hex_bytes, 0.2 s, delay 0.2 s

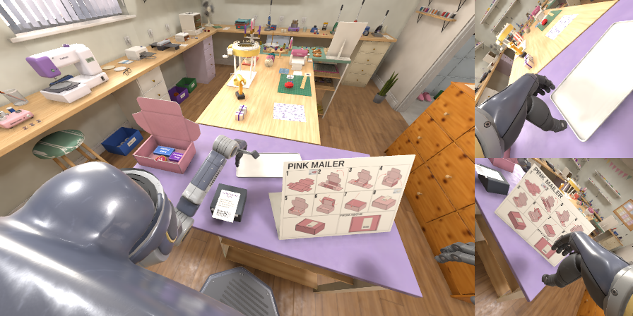R 471 418 32, -4 98 17, -27 -18 95, 60, tips 15 9 125, 21 84 126, 4 84 125, -13 85 121, -28 87 109. L 15 567 514, 3 99 12, -33 12 -94, 77, tips 15 -1 124, 21 -93 125, 4 -93 125, -13 -93 122, -28 -94 107. Base. Head 32 48. Camera 1430, 0 74 67, 100 0 0

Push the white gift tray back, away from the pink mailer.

8008008008008008005FF8008008008008008008008008008008008008008008007068338067BE83B64A2DE800800800800800800800800800800800800800800800800800800800800
